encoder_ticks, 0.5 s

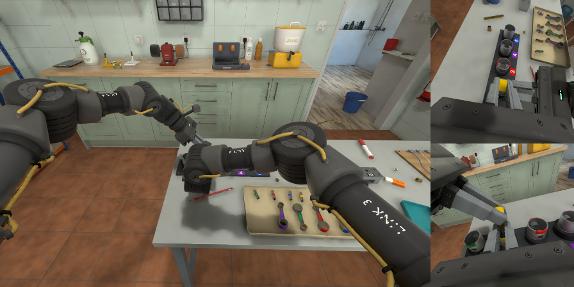R joints 89 -14 -113 75 -61 -65 -7, 671 95 896, 94 5 -34, 6 -100 0, 11. L joints 101 21 -117 66 -33 41 69, 679 96 930, 4 -65 -76, -100 -6 0, 14. Torso joints 661. Base. Camera 137 8 1370, 79 7 -61, 8 -100 0
3063,1886,761,2898,1356,1309,1965,11,3196,2289,715,2794,1671,2512,2834,14,661,0,0,2048

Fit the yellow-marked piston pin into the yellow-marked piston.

3059,1889,777,2911,1327,1296,1979,26,3197,2290,715,2795,1671,2512,2834,8,661,0,0,2048
